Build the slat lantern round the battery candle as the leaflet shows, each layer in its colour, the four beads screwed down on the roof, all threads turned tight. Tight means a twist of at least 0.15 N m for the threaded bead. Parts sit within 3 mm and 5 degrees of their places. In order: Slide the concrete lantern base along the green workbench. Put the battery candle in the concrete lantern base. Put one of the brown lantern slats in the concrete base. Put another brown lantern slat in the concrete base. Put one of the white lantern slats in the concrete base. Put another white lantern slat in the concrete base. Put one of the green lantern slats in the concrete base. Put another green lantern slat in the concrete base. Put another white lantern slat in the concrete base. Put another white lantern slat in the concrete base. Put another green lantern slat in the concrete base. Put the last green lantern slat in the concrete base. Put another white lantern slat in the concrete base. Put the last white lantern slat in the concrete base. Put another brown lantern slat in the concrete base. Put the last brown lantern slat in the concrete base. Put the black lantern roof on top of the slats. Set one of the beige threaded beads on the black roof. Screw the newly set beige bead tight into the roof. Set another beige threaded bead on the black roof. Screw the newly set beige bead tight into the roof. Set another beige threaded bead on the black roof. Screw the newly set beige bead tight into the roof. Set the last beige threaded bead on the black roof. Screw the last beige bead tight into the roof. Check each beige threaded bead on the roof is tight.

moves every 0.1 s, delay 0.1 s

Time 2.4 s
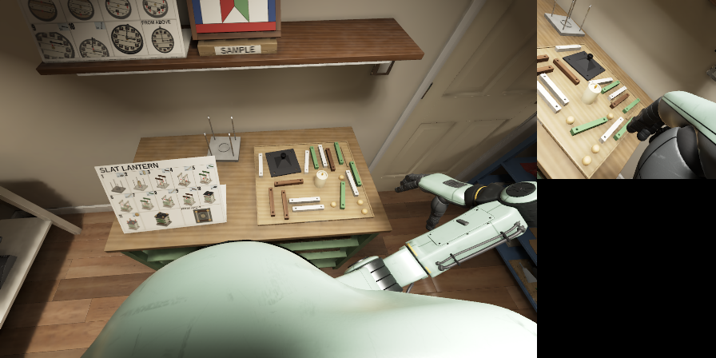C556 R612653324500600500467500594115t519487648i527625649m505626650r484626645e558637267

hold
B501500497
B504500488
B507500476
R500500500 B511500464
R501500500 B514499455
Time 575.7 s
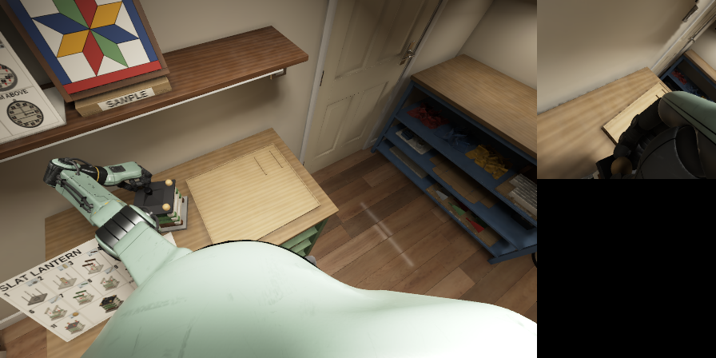C556 R372685362500600500569500573016t520539649i531575650m508573649r487551567e425616288

R500500502500492500500t500500499r500499500
R500500502500486500500t500501500i500501500m500502500
R501500501500480500500t500501500i500502500
R501500500500477500500t500499500i500503500m500503500
R501500499500473500500
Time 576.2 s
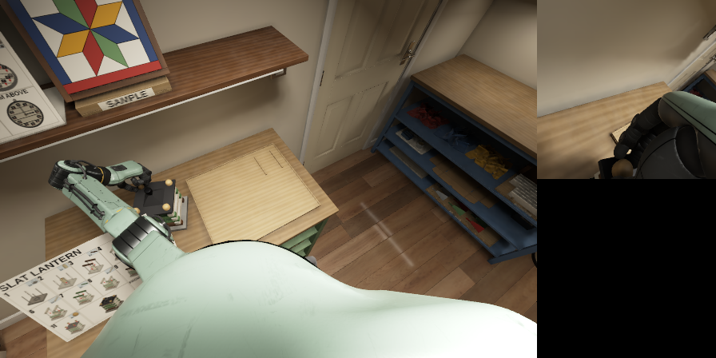C556 R372685363500600500548500588021t520536649i531577650m508575649r487550568e433628284

R501500499500468500500
R501500500500466501500
R501500500500466501500
R500500500500466501500
R500500500500466501500
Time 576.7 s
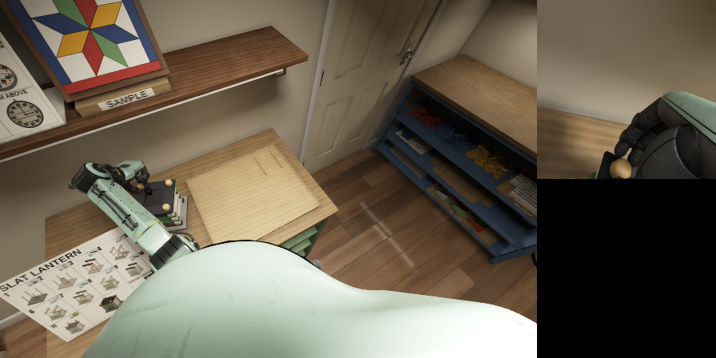C556 R372685362501600500494500600024t520535648i531578650m508578649r487550568e445640280

R500500500500467501500r500499504
R500500500500468501500t499500500r500499506
R500500500500469501500t499499500r500500508
R500500501499469501500r500499507
R500500501499469501500m500501501r500499505
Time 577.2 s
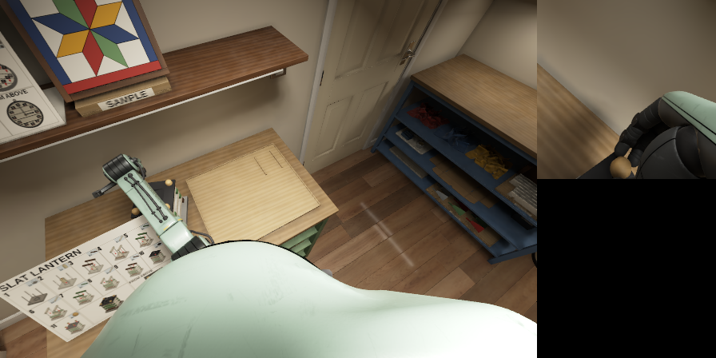C556 R372685362501600501437500577024t520535648i531578650m508578649r487549574e454644282

R499500501499469501500r500499503
R500500500499469500500
R500500500499468500500
R500500501499470501500
R500499501499482501500
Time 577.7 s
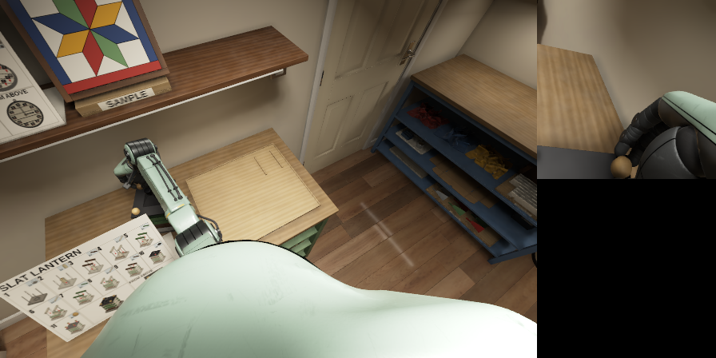C556 R372685363501600501402501522025t519534648i531578650m508579650r487548579e454637294

hold
hold
hold
hold
R499500499500501500500t500501501i500497500m500497500
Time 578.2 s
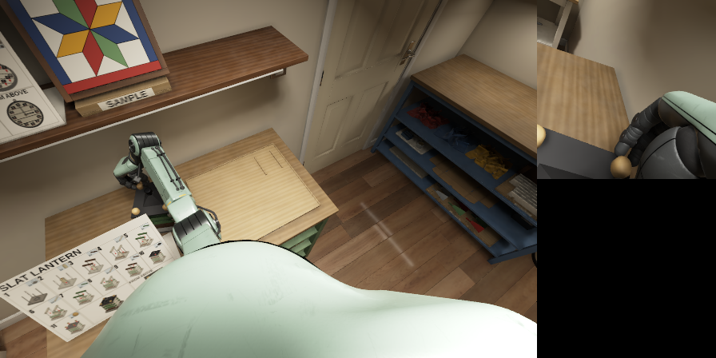C556 R372685363500600500401500512025t519534648i531578650m508579650r487548579e454636296

R499500499500502500500t500504501i500495500m500494500
R500500498500503500500t500505500i500494500m500494500
R500500498500507500500t500506500i500494500m500494500
R500500498500518500500t501504499i499498499m500498499
R501501498500528500500t502509497i499497498m500496497r500500498
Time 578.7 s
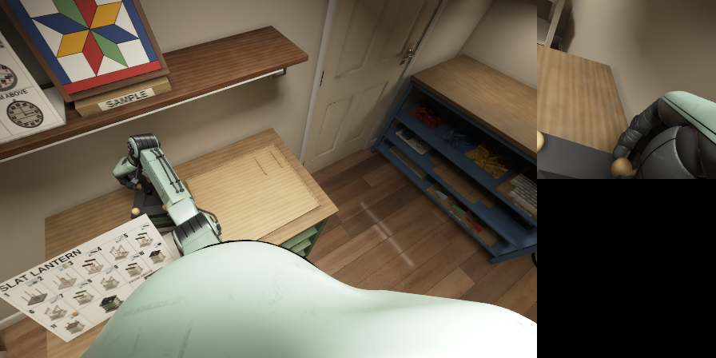C556 R372685362500600500402500518018t519537649i531574651m508574651r487548579e455637294

R501501499500531500500t502514496i499496498m499493496r500500496
R500500499500532500500i499494498
R500500499501532500500m499491497r500500496
R500500499501531500500r500500497
R500499499500531499500m500492497r500500497
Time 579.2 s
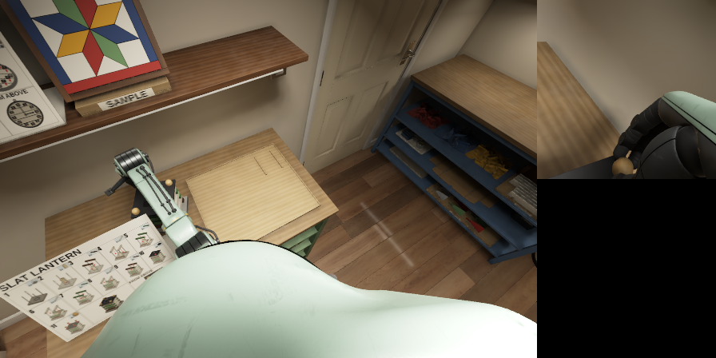C556 R372685362499600500432500573015t519539649i531573650m508574650r487548574e455645282

R500499500500531499500r500501497
R500500500500532499500
R500499499501533499500r500501497
R500499500501534499500
R500499500500535500500
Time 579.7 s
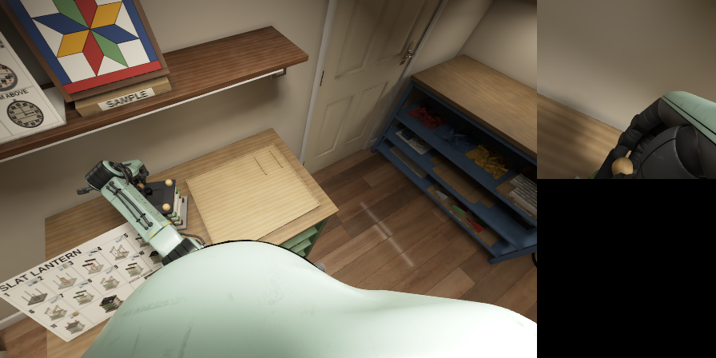C556 R372685362500600500480500598015t519540649i531573650m508574650r487549570e448642279

R500499500500535500500r500502498
R500499500500535499500
R500499500500531499500
R500499500500527499500t504509498i499495499m500494498
R501499500500522499500t505507498i499497499m500495498
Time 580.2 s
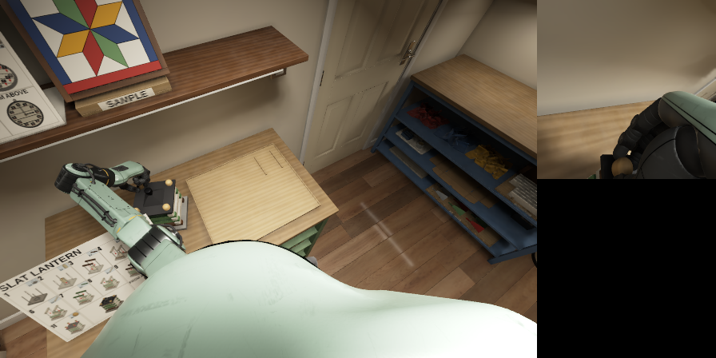C556 R372685362499600500544500590014t517540648i531573649m508573650r487552567e433629283

R501499500500511500500i499496499
R501499500499503500500
Rt504509498
R501499500500500500500t503510497
Rt503512497i498495499m500495498
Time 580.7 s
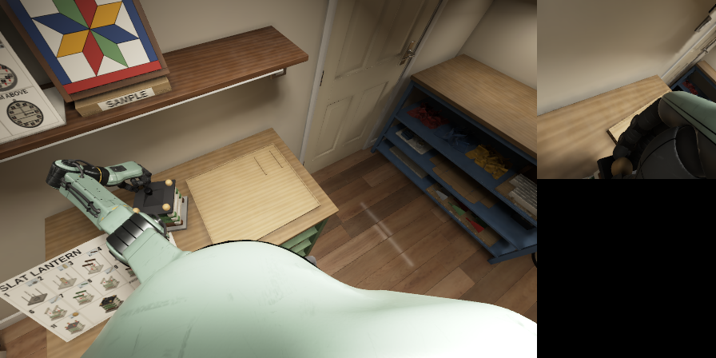C556 R372685362500600500561500579015t519539649i531573650m508573650r487552567e427621287

Ri498495498
Rt502507498i499497499m500496499
Rt500501500i500499500m500499500
R501499499500498500500t500499500i501500500m500501500
R500500499500495500500i500501500
R500500500500490500500t500499500m500501500
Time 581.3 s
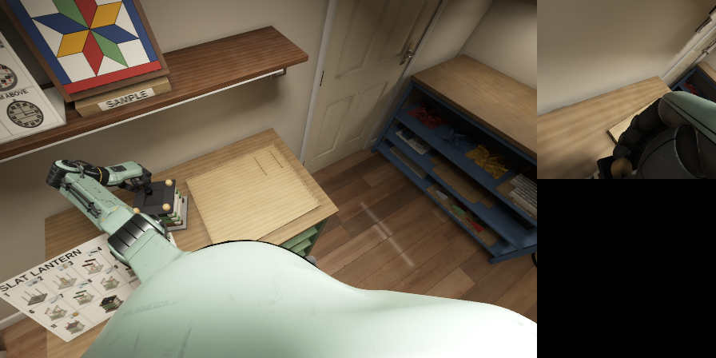C556 R372685362500600500559500581017t519537649i532574650m508574650r487552567e428623286

R501500500500482500500i500501500m500501500
R501500499500475500500t500497500i500503500m500504500
R500500499500470500500t500497499
R500501500500466501500r500500501
R501501500500465501500t501499500r500498506
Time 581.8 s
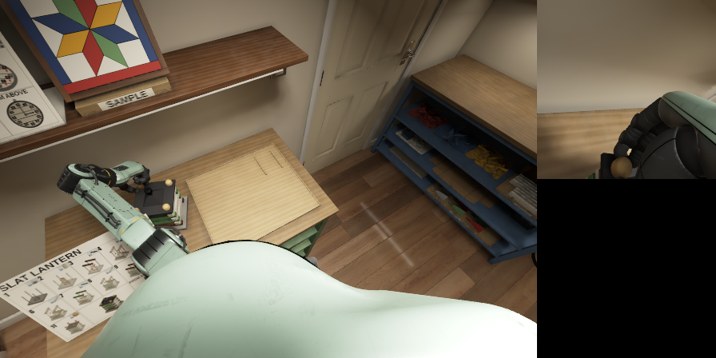C556 R372685362501600500525500597023t519535649i531577650m508577650r487552567e438634281

R501500500500466501500r500497508
R500500500500467501500r500498508
R500501500500468501500i499500500r500499506
R501501501500475501500
R501500501500487501500r500500502
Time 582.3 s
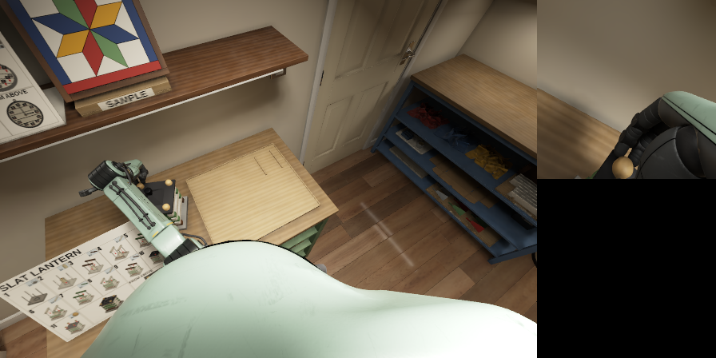C556 R372685362500600500457500590025t520534649i531578650m508578650r487548578e452644280

hold
Rr500500501
hold
Rt500503500i500497500m500496500
Rt500505500i500495500m500495500
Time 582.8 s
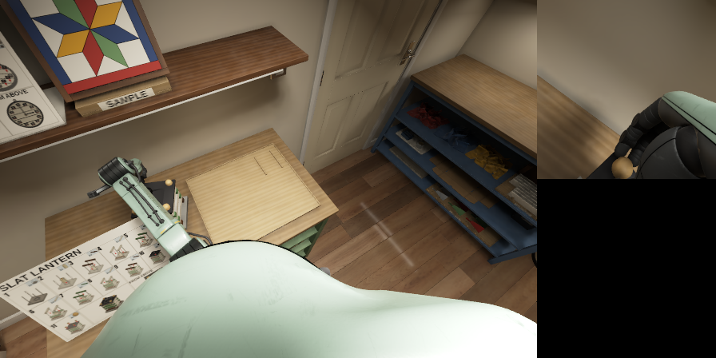C556 R372685362500600500451499587025t520534649i530578650m508578650r487548580e453645280

R500500500i500495500m500494500
Rt500504500i500499500m500499500
Rt500503499i500497499m500497498
Rt501512497i499493498m500494497r500500497
Rt502519493i498489496m499489495r500500496
Rt502521493i498489496m499489495
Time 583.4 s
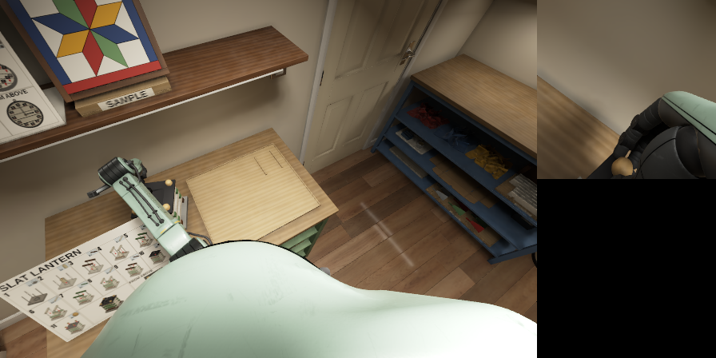C556 R372685362500600500451500587017t520538649i531574650m508574650r487548579e453645280

R500500500500503500500t502521493i498488496m499488495r500500497
R500500500500508500500m500489496r500500497
R501500501500515499500r500500497
R501501501500525499500r500501497
R500501500500532500500r500501497
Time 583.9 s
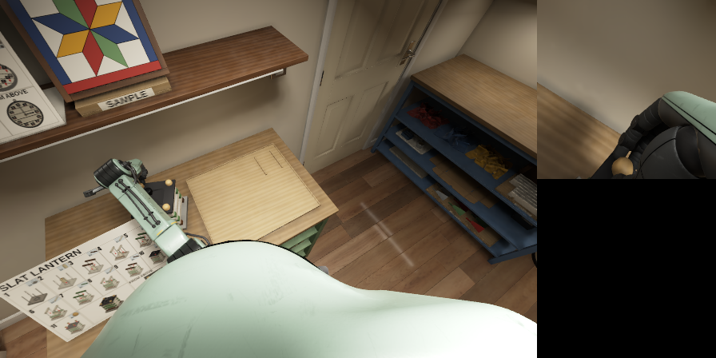C556 R372685362500600500467500594014t519539648i531572650m508573650r487549573e449643279

R500500500500534500500
R501500501500535499500t506520494i498490497r500501497
R501500501500536499500
R501500501500529499500
R502500501500514500500t508521493i498491497r500502499
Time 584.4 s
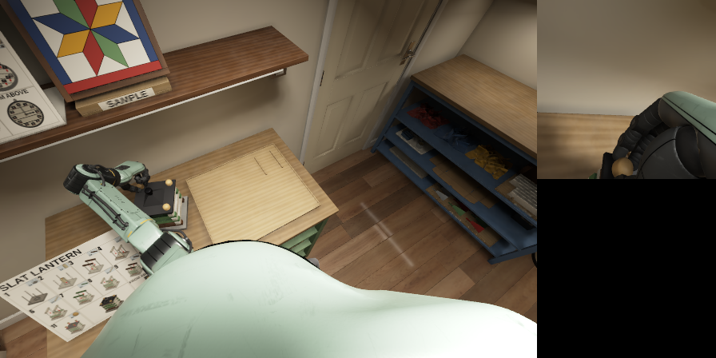C556 R372685362500600500527500596013t516539648i531571650m508572650r487550569e438634282

R502500500
R501500500
R501500500
Rt504512497i498495498m500495498
R501500500500499500500t500501500i500499500m500499500
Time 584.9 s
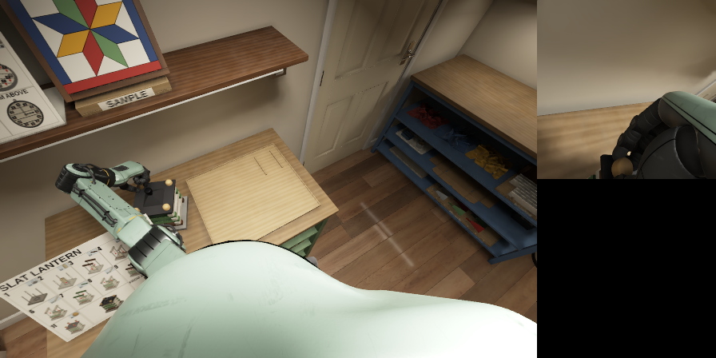C556 R372685362500600500538500592013t517539648i531571650m508572650r487552568e435631283

R501500500500497500500t500499500i500501500m500501500
R501500500500495500500
R500501500500487500500t500500499i500501500m500501500
R500501500500475500500m500502500
R501500499500467500500t499497500i500503500m500504500
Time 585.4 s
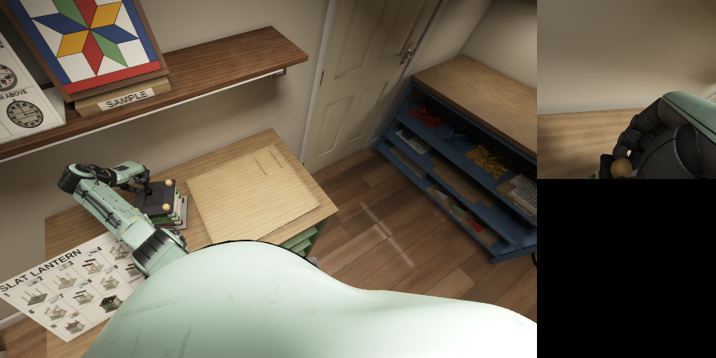C556 R372685362500600500528500596018t517537648i532573650m508573650r487552568e437634282

R501500499500464500500i500504500m500504500
R500500500500465501500t500498500i500503499m500502500
R500500500500466501500
R499500500500472501500t500501500
R499500500500486501500r500499501
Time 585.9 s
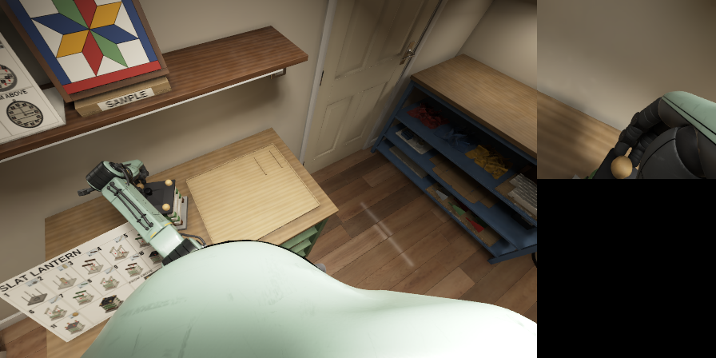C556 R372685362501600500460500592024t517534648i532578649m508577650r487552568e452644280

Rr500499502
Rt501500500i500500501
hold
R500500500t503502501i499499501m500497500r500497511
Rt502504501i499496500m500495500
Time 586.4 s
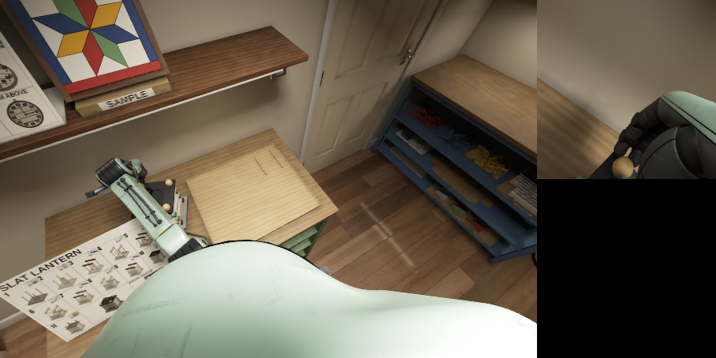C556 R372685362500600500454500589024t518535648i532578650m508577650r487551570e452644280

Rt501504500i499494500m500495500
Rt501506500i500494500m500501500
Rt500506500i500499500
Rt501504499i499497499m500496499r500500499
Rt502512495i498492497m500491497r500500497
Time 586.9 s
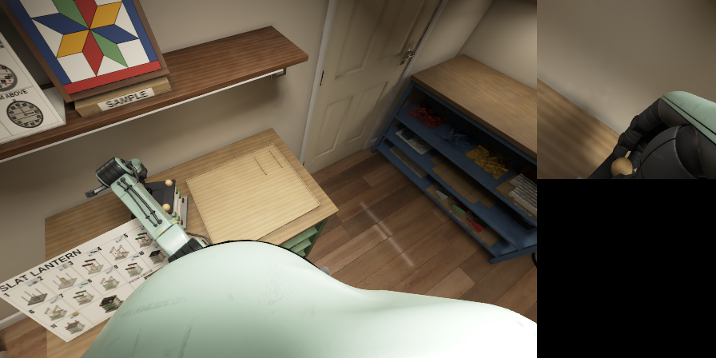C556 R372685362500600500454500589018t519539650i531575651m508576650r487548580e452644280

Rt502519493i498487496m499488496r500500496
R500500500500502500500t502521492i498487495m499489495r500500496
R500500500500507500500t502522493i498488496r500500496
R500500500500515500500m500491496r500500497
R500500500500524500500r500500497
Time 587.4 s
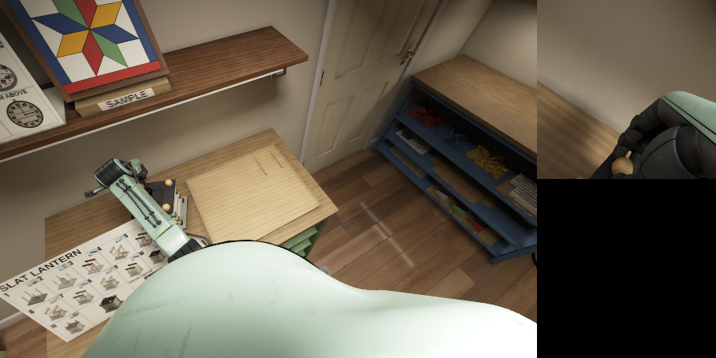C556 R372685362500600500459500591013t518540648i531573650m507572649r487548575e452644280

R500501501500531500500t505521493r500501497
R500500501500533499500
R501500501500533499500t508521493r500501497
R502500501500534499500
R502500501500528499500
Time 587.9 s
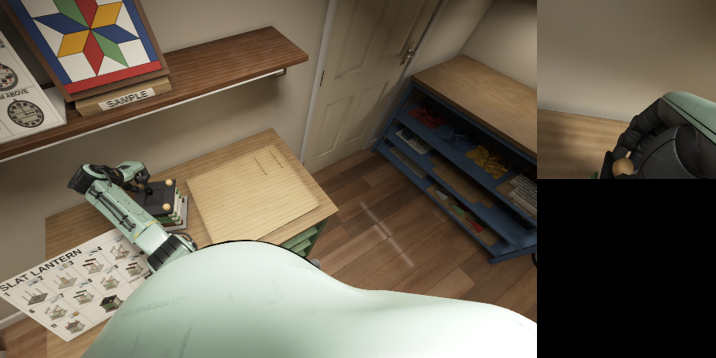C556 R372685362500600500520500598013t516540648i532572650m508573649r487549570e438634282

R502500501500514500500r500502499
R502500501500504500500
hold
R500500499
R500500499t509521493r500500499
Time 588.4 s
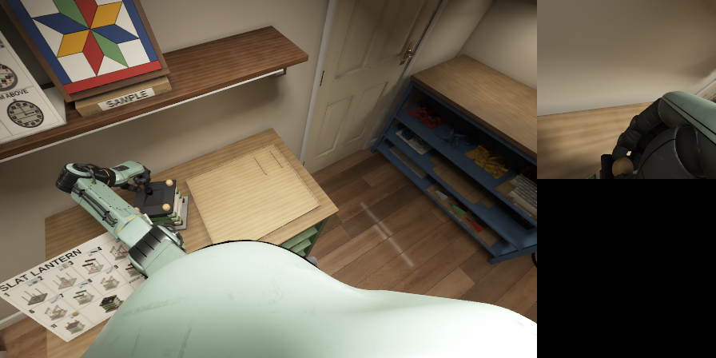C556 R372685362500600500539500592013t516540648i532572650m508573649r487551568e435631283

hold
Rt505512497i498494498m500494498
R501500500500499500500t500501500i500499500m500499500r500500501
R501499500500497500500t500499500i500501500m500501500
R501499500500495500500
R501499500500489500500t500500499i500501500m500501500
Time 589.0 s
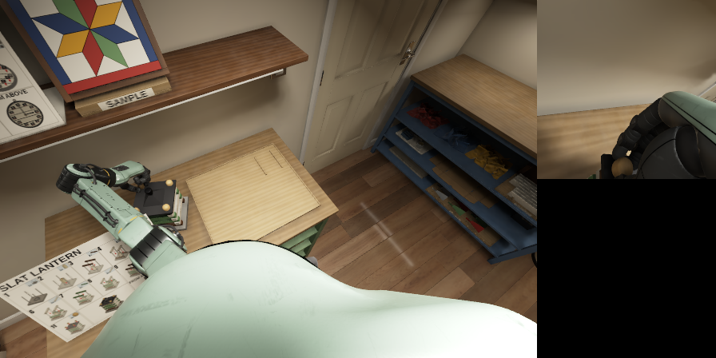C556 R372685362500600500535500594016t516538649i532574650m508574650r487551568e436632282

R501499500500478500500t500500499m500501500
R501500500500471500500t500497500i500504500m500504500
R501500500500469501500t500496500i499504499m500505499
R501500500500469501500
R501500500500470500500t501499500m500501500r500498504
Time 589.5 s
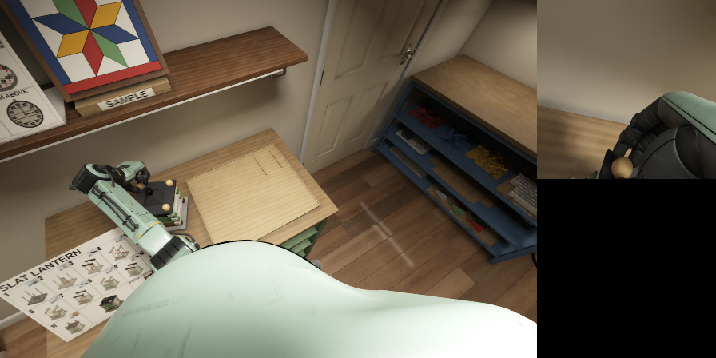C556 R372685362500600500488500599024t516535648i531578650m508579649r487551568e448642279

R500500500500477500500t502500501m500499501r500497507
R500500501500489501500i500500501r500498508
Rt502500500r500499506
Rr500500504
Rt501500500
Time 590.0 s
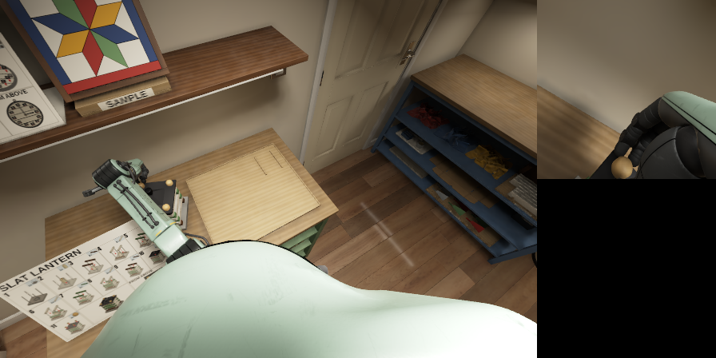C556 R373685362500600501462500592025t518534649i531579650m508578650r487548577e451644280

hold
Rr500500501
hold
Rt500503500i500495500m500496500
Rt500505500i500494500m500494500
Rt500505500i500493500m500494500
Rt500505500i499499499m500494499
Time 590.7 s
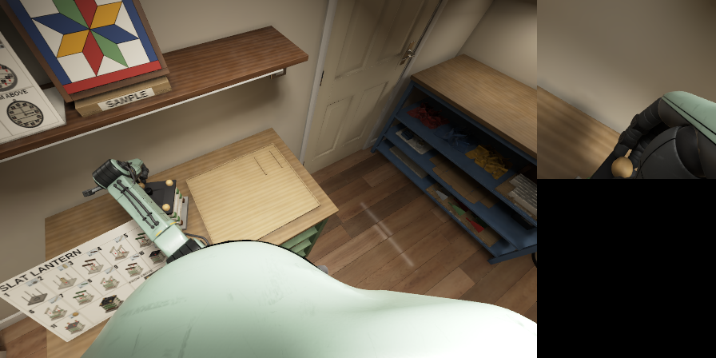C556 R373685362500600501462499593018t519537649i531575651m508574650r487548580e451644280

Rt501504499i499496499m500498499
Rt501513496i498492497m500495497r500500497
Rt502515495i498489497m500493496r500500496
hold
R501499500500503500500t502515495m500492497r500500497
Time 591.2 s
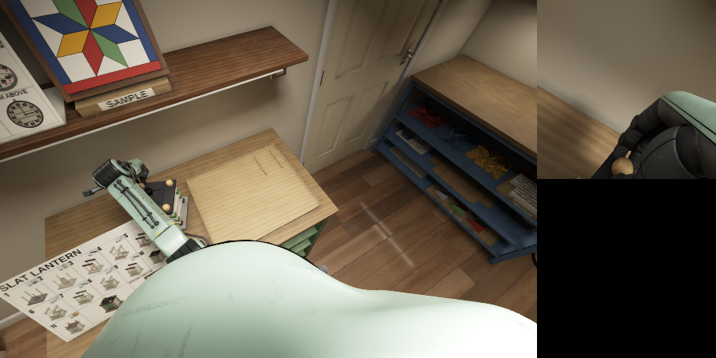C556 R373685362500600500462500593015t519539648i531573650m508573650r487548576e451644279

R501499500500508500500r500500497
R501499500499515500500t502517495i498489497m500491497r500500497
R501499500499523500500t503519494i498488496m499490496r500501497
R501499500500528499500t504522493i498487496m499488495r500501497
R501499500500529499500t506522493r500501497
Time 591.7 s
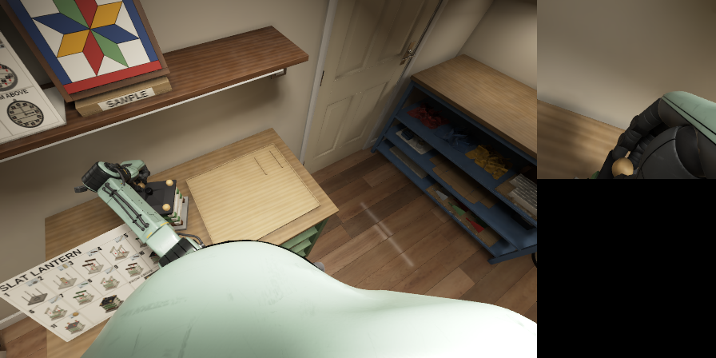C556 R373685362499600500495500600014t517539648i532572650m508573650r487549571e446641280

R501499500500530499500r500501497
R502499501500531499500t506520494i497490497m499490496
R501499500500523499500t507522493i497489496m499489495r500501498
R501499500500510500500r499501499
R501499500500503500500
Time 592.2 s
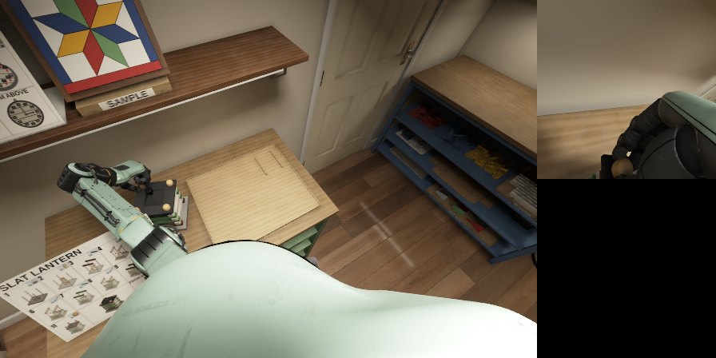C556 R373685363500600500537500593014t517539648i532572650m508572650r487551568e436632283

hold
hold
hold
hold
R501499500500499500500t504512497i499494498m500495498
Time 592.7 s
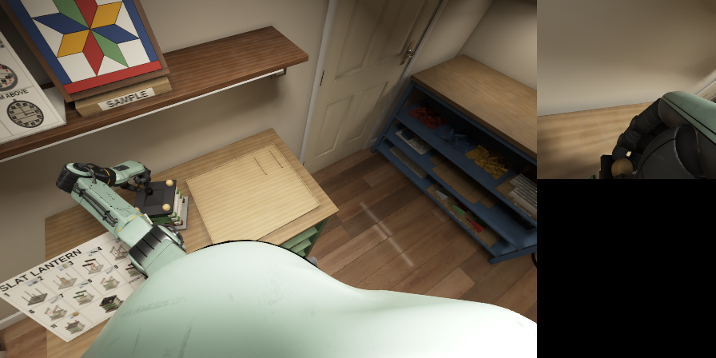C556 R372685363500600500539500592014t518539648i532572650m508572650r486551568e435631283

R501499500500498500500t499500500i500499500m500499500
R501499499499496500500t500499500i500501500m500501500
R501500499499492500500
R501500499500482500500t500500499i499501500m500501500
R501500499500472500500t500499500m500501500
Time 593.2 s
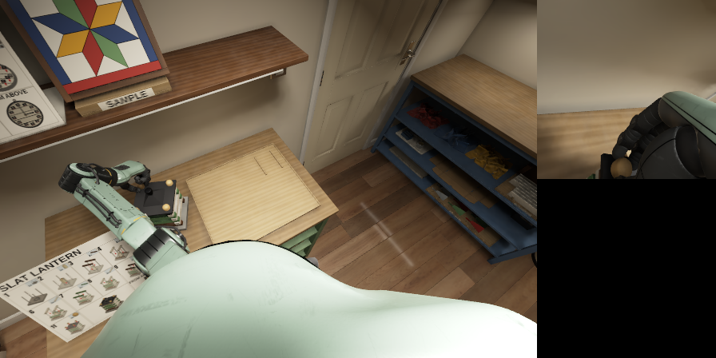C556 R372685362500600500529500596018t518537649i532574651m508573650r486551568e437633282

R500500499500469501500t500496500i500504500m500505500r500500501
R500500500500469501500t501496500i499505499r500498506
R500500500500469500500t501498500r501499506
R500500500500472501500t501500500i499501500r501499507
R500500500500483501500t501501500i500499500r500499506
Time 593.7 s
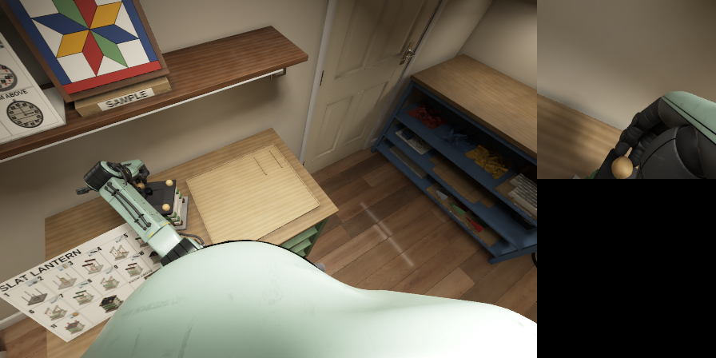C556 R373685362501600500467500594027t518533649i531580650m508578650r487550574e450643280

R500499500500494501500r500499505
hold
hold
Rt501501500i500498500m500498500r500500501
Rt500504500i500495500m500495500
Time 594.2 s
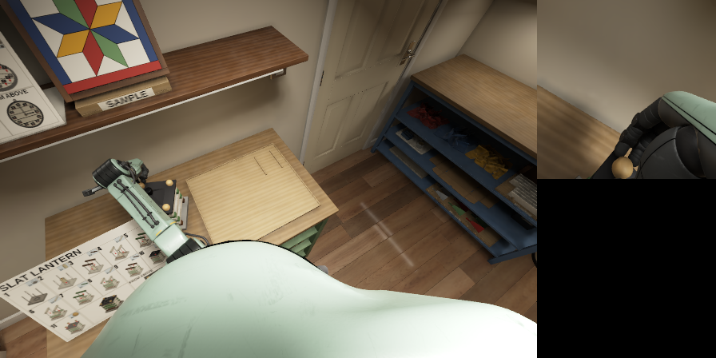C556 R373685362500600500462500592025t519534648i531578650m508578650r487549579e451644280

Rt500504500i500495500
Rt500504500i500497500m501495500
Rt500501500i500500499m500500499
Rt501507498i499495498m500496498r500500499
Rt502515495i498491497m499492496r500500496
hold
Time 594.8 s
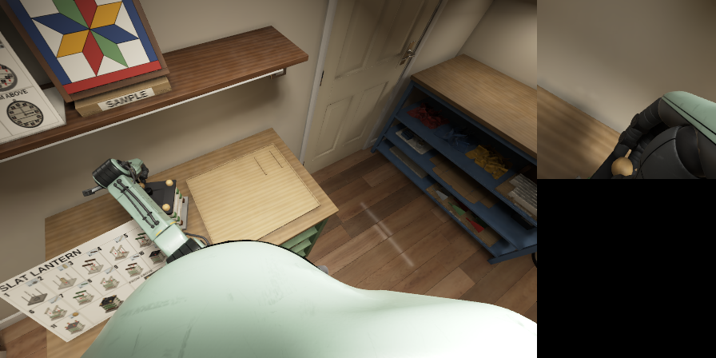C556 R373685362500600500462500592016t519539648i531575650m508574650r487549578e451644280

R500500500500501500500r500500496
R500499500500505500500r500500497
R501499501500511500500t502515495i499491497m500492497r500500497
R501500501500520500500t502516495i499490497r500501497
R500500500500526500500t503518495m500491497r500501497
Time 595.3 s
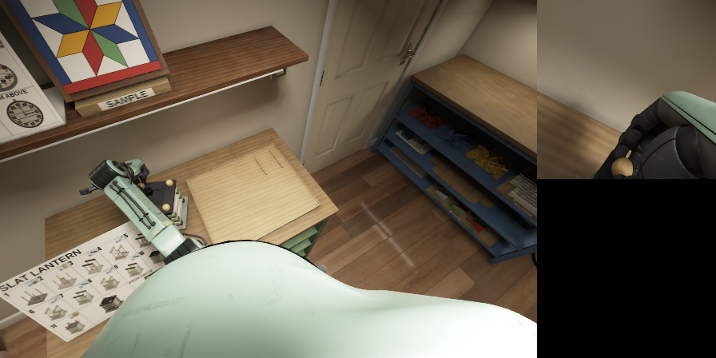C556 R373685362500600500474500597016t518539648i531573649m508573649r487549573e450643279

R500499500500529499500t504516495i498492498m500492497r500501497
R500499500500530499500t505514496i498494498m500493497r500501497
R500500501500530499500t506516495i498492498m500493497r500501497
R500499500500528499500r500501498
R501499500500517499500t508519494i498492497m499491496r500501499
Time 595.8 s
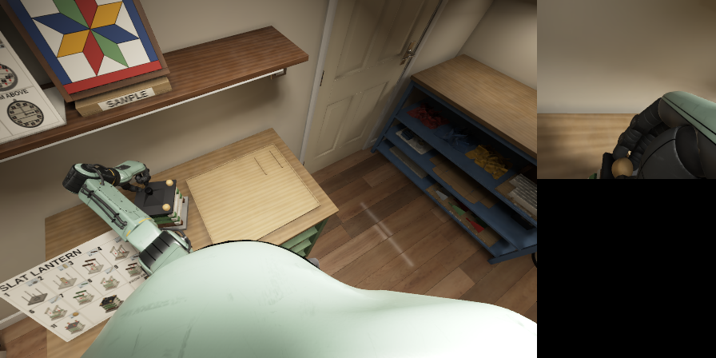C556 R372685363500600500529500596013t515540647i531572649m508573649r487551568e439635281

Rt510519494m499490496
R502499499500501500500t511520494
Rt512520494
R502499500t509515496i498494498m500492497
Rt503505499i499498499m500497499
Rt500499500i499500500m500501500
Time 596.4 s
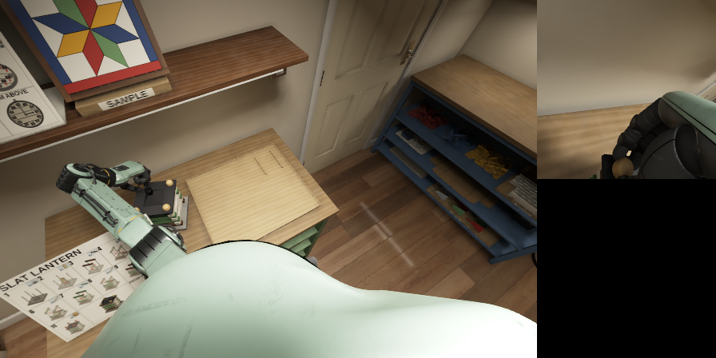C556 R372685362500600501538499593013t514540647i532572649m508573649r487552567e435631283

Ri500500499
Rt500500499i500500499m500501500
Rt500500499m500502500
Rt500498500i500502500m500503500
Rt500497500i500503500m500504500
hold
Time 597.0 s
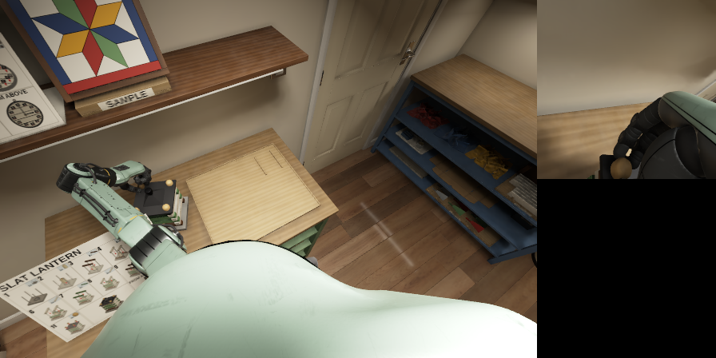C556 R373685363500600500538500592020t513536647i532575649m508576649r487552567e435631283

Rt502498500i500502500r500499503
R500498499t504499501i499502501m500501500r500499506
R500487498500496500500t504499501r500499506
R501478494500492500500t503499501i499501501r500499507
R503483485500488500500r500499506
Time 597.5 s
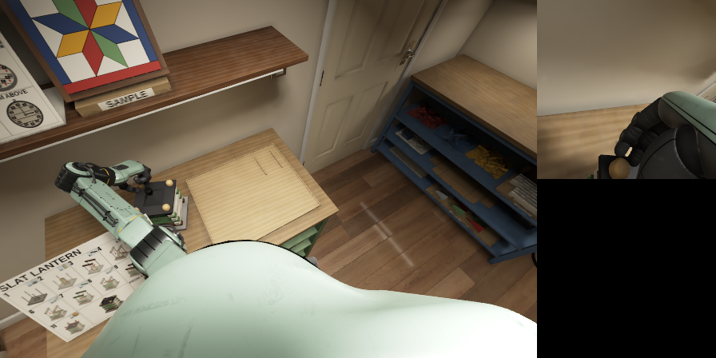C556 R373682362500600500536500593026t517534648i531579649m508579649r487550573e436632282

R504494476499485500500t502499500r500498504
R504499473500483500500t501500500r500499502
R504500472500482500500
R505501472500483500500r500500501
R504501472499483500500
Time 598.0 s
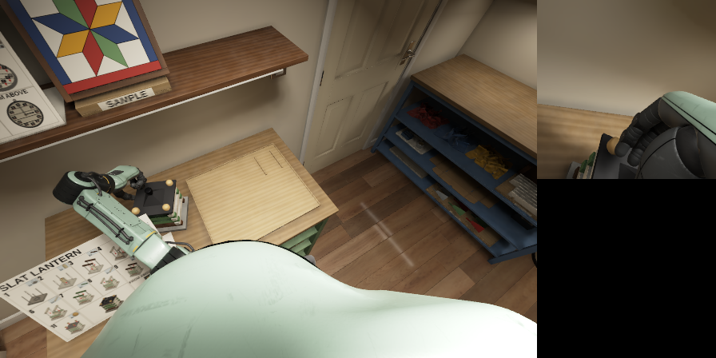C556 R374678348500600501504499600027t519533648i531579650m508579649r487548579e448646271

R504503472499483500500
R504507474500484500500
R503515482500489500500
R502520492499495500500
R500515498
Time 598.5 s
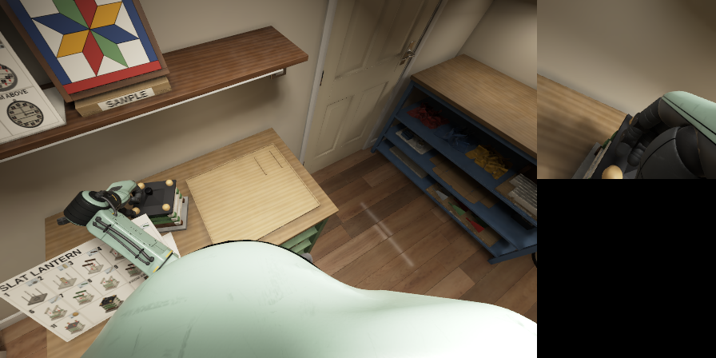C556 R376682336500600501478499597027t519533648i531579650m508579649r487548580e457653264

R499505500
R500500500500500500500
hold
Rt500501500i500498500m500499500
Rt500504500i500495500m500496500
